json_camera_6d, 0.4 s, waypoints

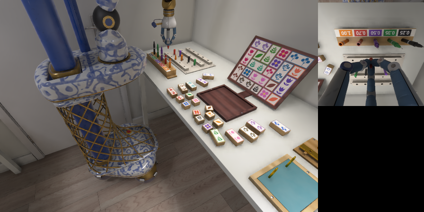R 56 -380 987, 2 75 67, 8 -67 74, 2, tips 0 -9 145, 8 4 145, -8 5 144. Base. Camera 1312, -2 -76 -65
{"arm": {"position": [0.056, -0.380, 0.987], "rotation": [-0.997, -0.034, 0.075, 0.079, -0.665, 0.743], "gripper": 0.002, "thumb": [0.000, -0.009, 0.145], "index": [0.008, 0.004, 0.145], "middle": [-0.008, 0.005, 0.144]}, "base": [0.000, 0.000, 0.000]}

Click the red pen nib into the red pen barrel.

{"arm": {"position": [0.040, -0.353, 0.944], "rotation": [-0.997, -0.040, 0.071, 0.080, -0.660, 0.747], "gripper": 0.025, "thumb": [0.000, 0.014, 0.129], "index": [-0.021, -0.012, 0.120], "middle": [0.020, -0.012, 0.120]}, "base": [0.000, 0.000, 0.000]}
